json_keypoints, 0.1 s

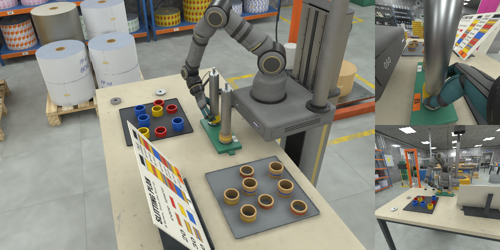R 266 -78 843, -51 36 -78, 58 82 0, 43, tips 12 8 105, 17 63 105, 4 64 105. Base. Camera 740 984 1646, -25 -77 -59, -93 35 -5
{"arm": {"points": [326.1, -121.1, 937.2, 247.3, -103.6, 842.9, 283.7, -52.2, 843.1], "thumb": [12.4, 8.1, 104.8], "index": [17.5, 63.2, 105.4], "middle": [3.7, 64.2, 105.1]}, "base": [0.0, 0.0, 0.000]}

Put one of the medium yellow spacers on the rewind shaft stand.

{"arm": {"points": [325.6, -120.7, 929.4, 250.0, -99.7, 834.7, 280.9, -56.1, 834.8], "thumb": [12.4, 10.6, 104.8], "index": [17.5, 61.7, 105.4], "middle": [3.7, 63.7, 105.1]}, "base": [0.2, 0.1, 0.000]}
